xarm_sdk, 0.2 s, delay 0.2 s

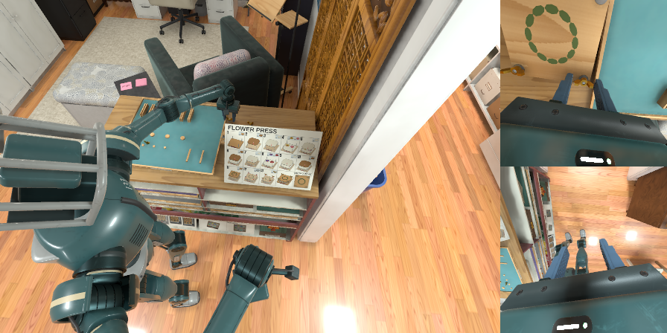R 421 -245 1243, 0 0 -100, -1 -100 0, 58. L 486 599 932, 0 0 -100, -89 46 0, 40. Base. Camera 388 -328 1952, 12 51 -85, 98 -21 1
right.set_servo_cartesian([421.0, -245.0, 1242.6, -179.8, -0.2, -0.6])
right.set_gripper_position(447)
left.set_servo_cartesian([486.1, 599.1, 932.2, -179.9, -0.2, -117.5])
left.set_gripper_position(310)
base.move(0.0, 0.0, 0.0)

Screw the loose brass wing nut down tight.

left.set_servo_cartesian([486.2, 598.8, 931.8, -179.9, -0.1, -68.2])
left.set_gripper_position(256)
base.move(0.2, -0.1, 0.0)
